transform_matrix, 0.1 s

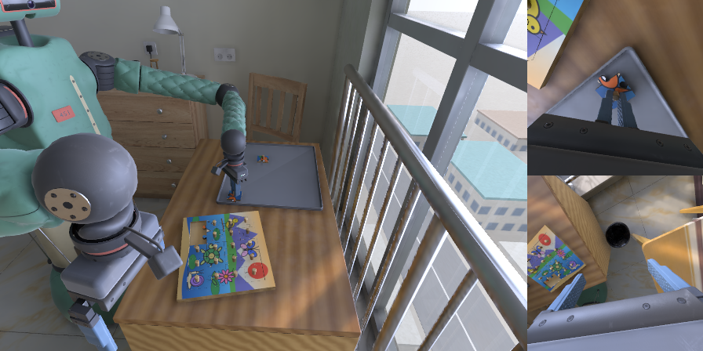R 828 -595 325, 0 0 -100, 0 -100 0, 110. L 733 43 27, 0 0 -100, -77 64 0, 10. Base. Camera 1053 -779 702, -21 80 -56, 96 26 2
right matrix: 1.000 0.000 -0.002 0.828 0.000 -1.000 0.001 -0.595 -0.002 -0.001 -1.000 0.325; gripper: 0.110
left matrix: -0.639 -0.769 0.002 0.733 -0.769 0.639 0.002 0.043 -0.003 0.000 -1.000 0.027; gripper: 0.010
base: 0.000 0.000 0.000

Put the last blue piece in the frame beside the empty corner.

right matrix: 1.000 0.000 -0.001 0.828 0.000 -1.000 0.000 -0.595 -0.001 0.000 -1.000 0.325
left matrix: -0.652 -0.758 0.001 0.733 -0.758 0.652 0.003 0.041 -0.003 0.002 -1.000 0.037; gripper: 0.000
